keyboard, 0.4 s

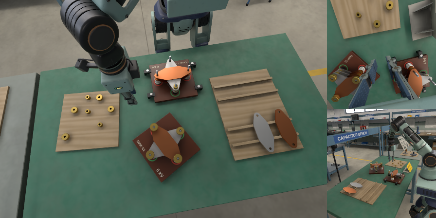R -120 459 207, 1 100 1, -16 -1 99, 30. Base. Camera 602, -3 94 33, 100 3 0

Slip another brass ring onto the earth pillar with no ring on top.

> a88 f4 s41
